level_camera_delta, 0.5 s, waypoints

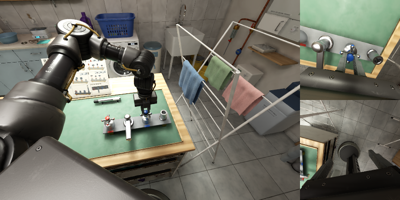R 393 321 57, 0 100 0, 64 0 -77, 110. L -24 505 403, 0 100 0, 98 0 20, 20. Base. Camera 646, 0 72 69, 100 0 0

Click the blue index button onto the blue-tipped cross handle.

R500500500500500500500 L501508500500500500480
